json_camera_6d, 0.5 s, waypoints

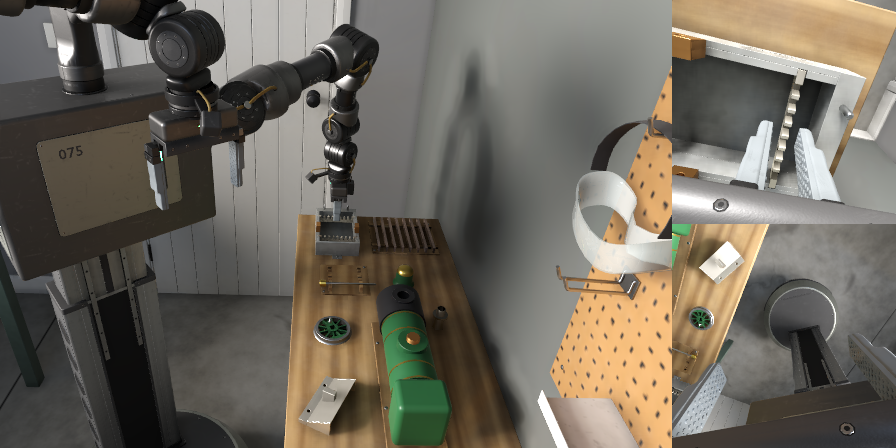R -199 -53 775, -6 84 53, -76 31 -57, 110. L 2 -29 1595, -5 85 53, -3 -53 85, 22. Base. Camera 875, 6 -84 -53
{"right": {"position": [-0.199, -0.053, 0.775], "rotation": [0.651, 0.439, -0.620, -0.757, 0.311, -0.575], "gripper": 0.110}, "left": {"position": [0.002, -0.029, 1.595], "rotation": [-0.998, -0.031, -0.051, -0.027, -0.534, 0.845], "gripper": 0.022}, "base": [0.000, 0.000, 0.000]}

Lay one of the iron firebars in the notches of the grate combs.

{"right": {"position": [-0.200, -0.053, 0.774], "rotation": [0.651, 0.438, -0.620, -0.757, 0.312, -0.574], "gripper": 0.110}, "left": {"position": [0.084, -0.048, 1.581], "rotation": [-0.909, -0.242, 0.340, 0.416, -0.480, 0.772], "gripper": 0.013}, "base": [0.000, 0.000, 0.000]}
